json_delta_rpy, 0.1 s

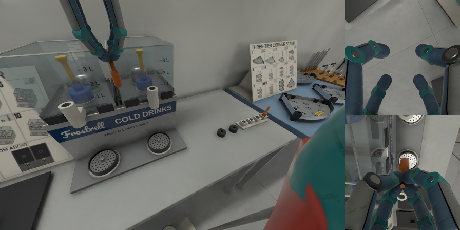R 396 -104 1059, 6 -1 -100, -54 84 -5, 3, tips 0 -8 123, 9 0 123, 0 9 123, -8 0 123. L 272 428 943, 1 0 -100, 0 -100 0, 45, tips 0 30 123, 29 0 123, 0 -29 123, -29 0 123. Base. Head -38 40. Camera 143 -52 1107, 60 -47 -64, -62 -79 0

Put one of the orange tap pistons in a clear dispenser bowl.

{"right": {"position": {"x": 6.5, "y": 22.1, "z": 0.0}, "rotation": {"roll": 0.1, "pitch": -0.1, "yaw": -0.6}, "grip": 0.00}, "left": {"grip": 0.37}}
